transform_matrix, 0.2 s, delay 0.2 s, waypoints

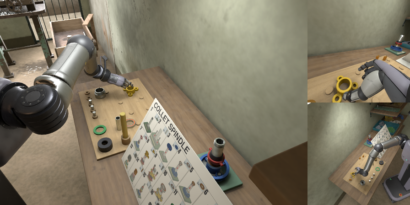R 633 -171 87, 61 -20 -76, -30 -95 0, 45, tips 13 0 104, 13 79 105, 5 37 62, -8 34 56. Base. Camera -279 -522 730, 76 17 -62, 21 -98 -1
matrix: 0.729 -0.303 0.614 0.633 -0.230 -0.953 -0.197 -0.171 0.645 0.002 -0.764 0.087; gripper: 0.045; thumb: 0.013 0.000 0.104; index: 0.013 0.079 0.105; middle: 0.005 0.037 0.062; ring: -0.008 0.034 0.056
base: 0.000 0.000 0.000

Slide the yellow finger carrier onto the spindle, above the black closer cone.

matrix: 0.728 -0.303 0.615 0.647 -0.231 -0.953 -0.197 -0.177 0.646 0.002 -0.764 0.077; middle: 0.006 0.037 0.063
